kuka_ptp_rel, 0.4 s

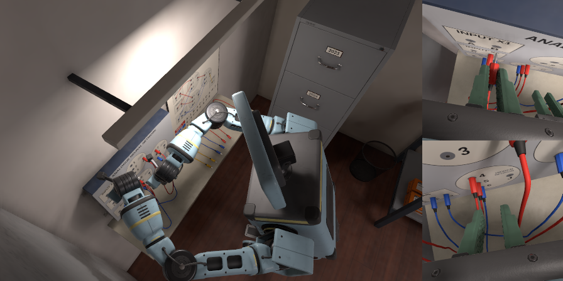R joints 131 0 -103 74 -104 81 -84, 615 28 223, 48 -14 -87, -33 -94 -3, 22. L joints 131 27 -86 70 -94 78 -154, 689 151 339, 44 -16 -88, -33 -94 0, 11. Torso joints 400. Base. Camera 253 468 1346, 12 -53 -84, -97 -23 1

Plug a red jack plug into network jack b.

R: PTP_REL {A1 0.01, A2 0.03, A3 0.00, A4 0.05, A5 0.00, A6 -0.01, A7 0.02}
L: PTP_REL {A1 -2.10, A2 -0.95, A3 -0.65, A4 -1.30, A5 -1.22, A6 -2.18, A7 -0.32}
L: GRIP(0.3)
